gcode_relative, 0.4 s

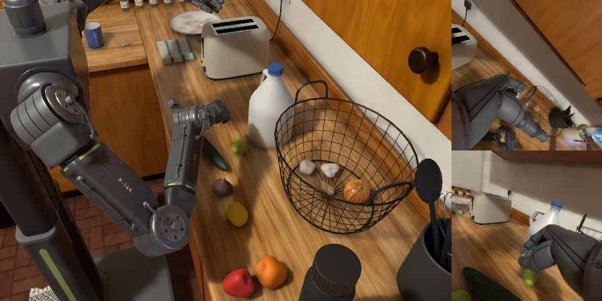R 443 43 159, 6 52 -85, 88 38 30, 6, tips 13 31 104, 18 49 106, 4 49 105, -10 52 102, -23 50 92. L 461 129 476, 35 -91 -23, -79 -42 44, 81, tips 13 10 103, 18 -89 104, 3 -89 105, -11 -90 102, -24 -88 86. Camera 237 -824 873, 20 69 -69, 96 -28 -1

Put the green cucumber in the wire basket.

T1 G91 G1 X-4.9 Y-2.4 Z-8.3 A1.5 B0.1 C-1.0 S17.9
T1 M100 (thumb) -0.3 -11.4 0.2
T1 M100 (index) 0.3 11.6 0.3
T1 M100 (middle) 0.0 10.2 -0.2
T1 M100 (ring) 0.0 8.4 0.0
T1 M100 (little) 0.0 9.4 0.0
